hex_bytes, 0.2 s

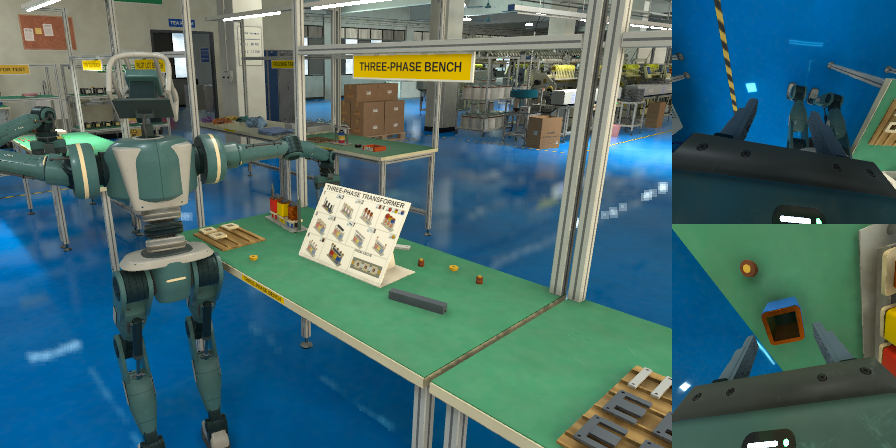R -41 609 2270, 0 100 1, -91 1 -42, 77. L -1031 382 1820, 0 100 0, 86 0 52, 71. Base. Camera 1506, 0 30 95, 100 0 0

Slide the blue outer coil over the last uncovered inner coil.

8008018C17F481B8004CB8008008008008008005AA800800800
